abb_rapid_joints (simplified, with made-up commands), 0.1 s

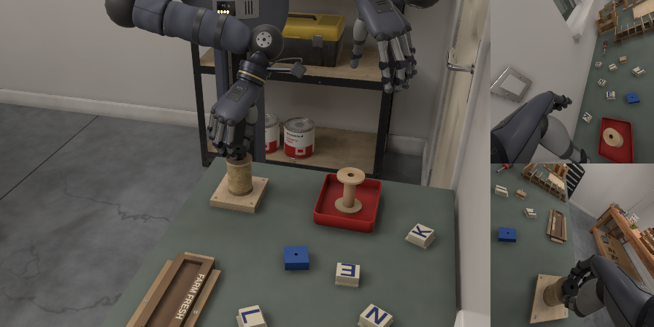R joints 95 3 -103 79 -115 97 -59, 587 3 120, 0 1 -100, 71 -70 0, 29, tips 13 27 124, 22 70 125, 4 71 125, -12 65 122, -28 68 109. L joints 93 39 -68 86 56 -97 60, 646 248 302, 0 -1 -100, -93 -37 0, 96, tips 15 12 123, 21 -106 124, 4 -106 126, -12 -106 122, -28 -103 103. Torso joints 652. Base. Camera 1523 24 683, -84 -1 -54, 1 100 -4
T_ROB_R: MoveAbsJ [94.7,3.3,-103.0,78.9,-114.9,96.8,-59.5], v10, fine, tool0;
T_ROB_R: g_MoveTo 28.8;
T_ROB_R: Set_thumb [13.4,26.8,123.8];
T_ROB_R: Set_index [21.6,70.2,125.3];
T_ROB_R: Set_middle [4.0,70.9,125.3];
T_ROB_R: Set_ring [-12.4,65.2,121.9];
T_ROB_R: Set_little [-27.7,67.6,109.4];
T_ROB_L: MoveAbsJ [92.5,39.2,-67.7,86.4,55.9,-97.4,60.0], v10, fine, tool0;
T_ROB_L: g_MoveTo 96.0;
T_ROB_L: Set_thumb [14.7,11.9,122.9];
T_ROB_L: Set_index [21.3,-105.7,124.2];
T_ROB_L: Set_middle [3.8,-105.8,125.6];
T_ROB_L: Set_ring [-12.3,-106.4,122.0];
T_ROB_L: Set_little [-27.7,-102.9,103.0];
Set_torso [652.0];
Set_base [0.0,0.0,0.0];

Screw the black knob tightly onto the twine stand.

T_ROB_R: MoveAbsJ [93.0,-1.8,-101.6,68.8,-110.0,105.4,-48.6], v500, fine, tool0;
T_ROB_R: g_MoveTo 13.8;
T_ROB_R: Set_thumb [19.4,53.8,113.8];
T_ROB_R: Set_index [20.2,53.5,120.4];
T_ROB_R: Set_middle [4.6,62.3,122.3];
T_ROB_R: Set_little [-27.6,67.4,109.4];
T_ROB_L: MoveAbsJ [92.6,39.2,-67.6,86.7,55.9,-97.6,60.3], v20, fine, tool0;
T_ROB_L: Set_thumb [14.7,12.2,123.6];
T_ROB_L: Set_index [21.2,-106.2,124.6];
T_ROB_L: Set_middle [3.9,-106.0,125.6];
T_ROB_L: Set_ring [-12.2,-106.6,122.0];
T_ROB_L: Set_little [-28.0,-104.1,102.0];
